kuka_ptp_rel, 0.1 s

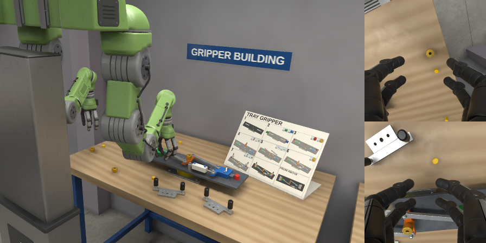R joints -20 -11 46 79 118 150 54, 447 -66 970, 0 0 -100, 10 99 0, 33, tips 18 -25 146, 18 24 147, -18 25 147, -18 -24 147. L joints 30 -16 65 64 117 151 -26, 428 400 1010, 0 0 -100, 39 92 0, 66, tips 18 41 147, 18 -41 147, -18 -41 147, -18 41 147. Torso joints 828. Base. Camera -524 -773 1534, 80 51 -32, 55 -84 4

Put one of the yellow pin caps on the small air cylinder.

R: PTP_REL {A1 -1.53, A2 -0.07, A3 -0.64, A4 -0.14, A5 1.73, A6 -1.98, A7 -3.79}
R: GRIP(33.4)
L: GRIP(66.7)
